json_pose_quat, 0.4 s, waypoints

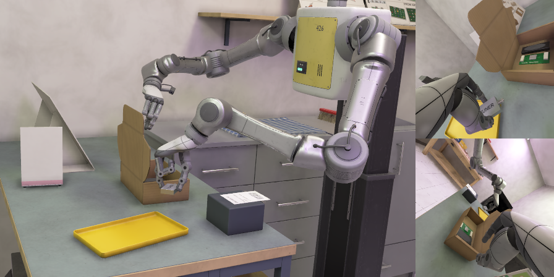R 582 -272 173, 32 19 -93, 4 97 22, 15, tips 15 29 134, 17 72 136, 7 47 80, -11 44 72. L 641 163 102, 3 5 -100, -83 56 0, 18, tips 15 -26 134, 17 -73 136, 7 -48 67, -12 -46 60. Base. Camera 1051 1382 522, -38 -90 -22, -93 37 6
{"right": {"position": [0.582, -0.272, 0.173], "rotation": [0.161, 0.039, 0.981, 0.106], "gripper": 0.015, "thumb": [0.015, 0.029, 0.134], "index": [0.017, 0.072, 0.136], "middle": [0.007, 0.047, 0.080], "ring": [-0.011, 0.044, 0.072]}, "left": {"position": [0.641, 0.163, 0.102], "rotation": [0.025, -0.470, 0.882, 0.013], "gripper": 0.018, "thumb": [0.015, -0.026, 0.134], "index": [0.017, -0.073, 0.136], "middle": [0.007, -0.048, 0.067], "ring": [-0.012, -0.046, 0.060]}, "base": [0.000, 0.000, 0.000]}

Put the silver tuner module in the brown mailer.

{"right": {"thumb": [0.016, 0.028, 0.134]}, "left": {"position": [0.578, 0.096, 0.115], "rotation": [0.021, -0.262, 0.964, 0.024], "gripper": 0.003, "thumb": [0.016, -0.041, 0.130], "index": [0.018, -0.059, 0.132], "middle": [0.007, -0.048, 0.068]}}
